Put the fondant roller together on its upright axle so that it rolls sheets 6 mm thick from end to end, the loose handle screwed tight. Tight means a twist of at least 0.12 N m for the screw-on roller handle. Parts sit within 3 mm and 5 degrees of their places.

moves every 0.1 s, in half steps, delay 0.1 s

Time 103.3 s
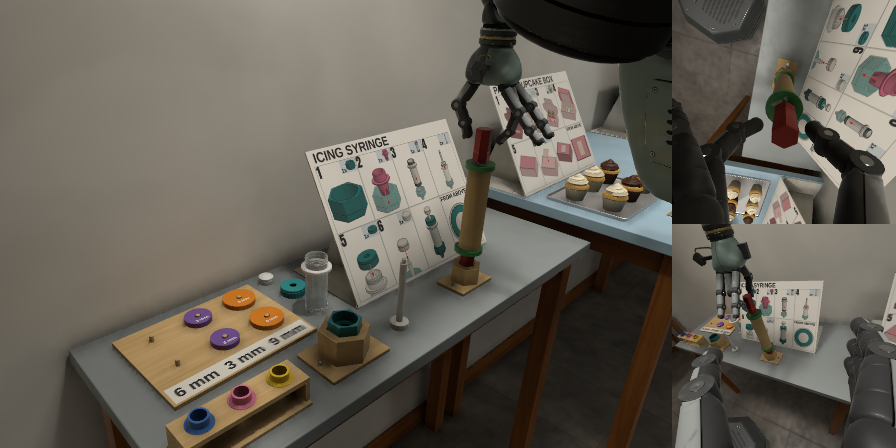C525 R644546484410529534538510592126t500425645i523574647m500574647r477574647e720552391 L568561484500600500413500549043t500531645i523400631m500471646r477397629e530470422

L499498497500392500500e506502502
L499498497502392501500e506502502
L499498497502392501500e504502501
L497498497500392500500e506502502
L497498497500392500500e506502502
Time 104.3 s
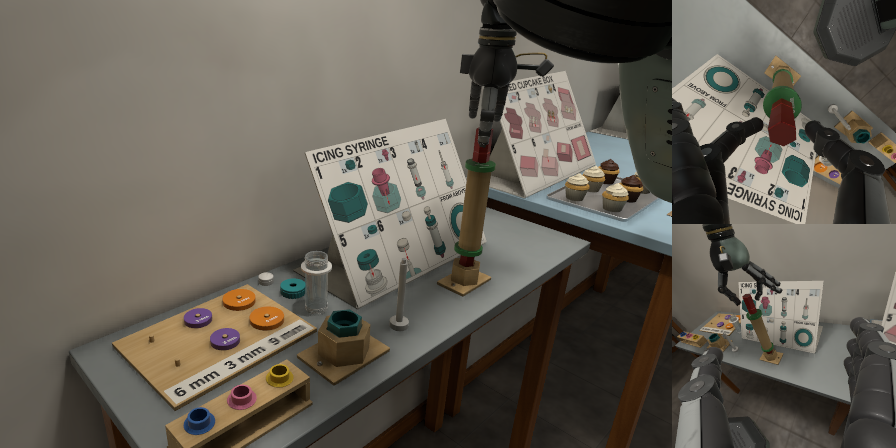C525 R644546484410529534538510592126t500425645i523574647m500574647r477574647e720552391 L567561484500600500481500402043t500531645i523400631m500471646r477397629e530470422

hold
hold
L501500498502498501500t500499500i500498498m500501500
L503500499502494501500t500495500m500505500
L503498497t500492500m500508500
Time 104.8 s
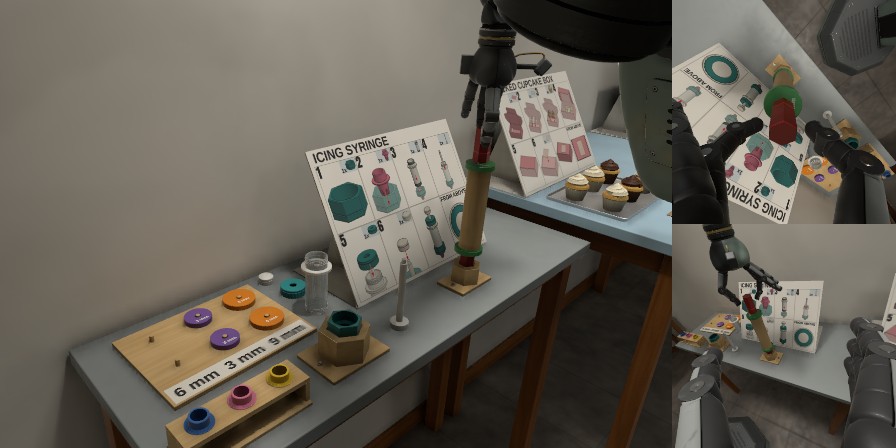C525 R644546484410529534538510592126t500425645i523574647m500574647r477574647e720552391 L567562484500600500491500400042t500531645i523400631m500471646r477397629e529471422

L501498496500500500500t500489500m500510500
L499498496500504500500t500494500m500504500
L497498497500506500500t500496499i500498498m500507498r500502502
L497498497500516500500t500500501i500497497m500501500r500500501
L499498496500532500500
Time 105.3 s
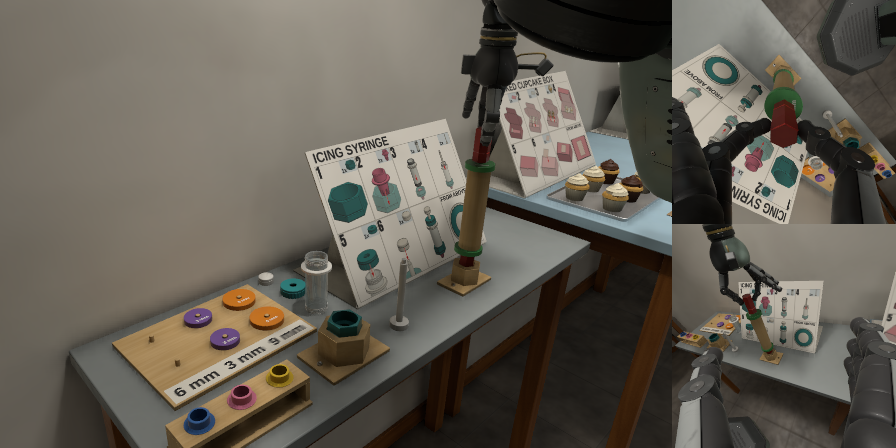C525 R644546484410529534538510592126t500425645i523574647m500574647r477574647e720552391 L568562484500600500488500401024t500522644i523401632m500480646r477398629e530471422

L499498496501562498500t500494499i500498498m500508498r500501501
L499498496501592498500t500488496i500501501m500517494r500504504e513476493
L499498496500606500500t500485494i500504503m500522491r500507506
L499498496500610500500i500506504r500508506
L499498496498608499500t500485494i500506504m500522491r500507505
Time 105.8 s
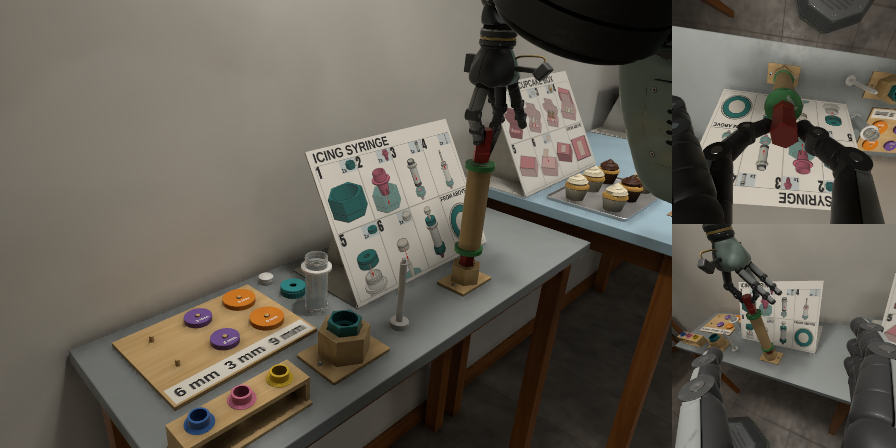C525 R644546484410529534538510592126t500425645i523574647m500574647r477574647e720552391 L568562484500600500424500435021t500521645i523404635m500482646r477403634e532466421

L497498497498608499500i500507504r500506505
L497498495500608500500i500507504r500507504e509494499
L499498496501608498500i500507504r500507504e501504503
L499498496501608498500i500507504r500506503e501506503
L497498495500610500500i500507504r500506503e506504502
